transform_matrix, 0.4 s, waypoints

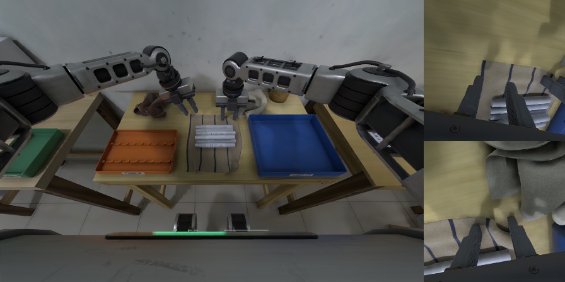R 516 -69 13, 0 0 -100, 0 -100 0, 38. L 520 83 45, -1 -34 -94, -1 -94 34, 32. Base. Head 0 56. Camera 111 0 440, 56 0 -83, 0 -100 0
right matrix: 1.000 -0.005 -0.002 0.516 -0.005 -1.000 0.002 -0.069 -0.002 -0.002 -1.000 0.013; gripper: 0.038
left matrix: 1.000 -0.007 -0.007 0.520 -0.009 -0.940 -0.340 0.083 -0.005 0.340 -0.940 0.045; gripper: 0.032
base: 0.000 0.000 0.000
head: -0.001 0.980

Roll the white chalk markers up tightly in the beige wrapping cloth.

right matrix: 1.000 -0.004 -0.001 0.516 -0.004 -1.000 0.003 -0.069 -0.001 -0.003 -1.000 0.012; gripper: 0.032
left matrix: 1.000 -0.007 -0.008 0.520 -0.009 -0.940 -0.340 0.083 -0.005 0.340 -0.940 0.045
head: -0.003 0.978
